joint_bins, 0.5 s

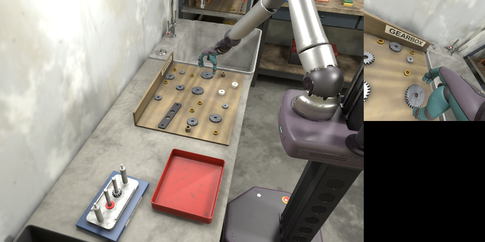R joints 63 53 16 93 -23 0 2, 461 -432 915, 1 0 -100, 80 -60 1, 70, tips 15 4 124, 24 89 125, 7 89 125, -10 40 66, -21 39 60. Torso joints 771. Base. Camera 357 810 1697, 13 -72 -68, -98 -20 1

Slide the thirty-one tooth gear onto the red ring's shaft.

126 132 125 127 128 124 128 186 128 128 128 128 128 128 128 128 128 128 128 128 128 128 128 128 128 128 128
